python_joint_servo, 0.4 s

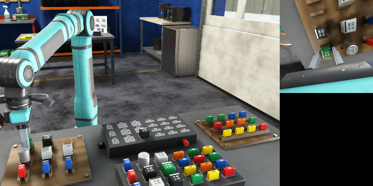R joints 21 -8 112 0 76 65, 535 -184 35, 0 0 -100, 100 7 0, 37. Camera 1283 1 460, -91 22 -36, 23 97 0
arm.servo_j([0.370, -0.137, 1.948, 0.000, 1.330, 1.127])
arm.gripper.move(0.037)

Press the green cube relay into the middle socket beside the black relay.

arm.gripper.move(0.001)
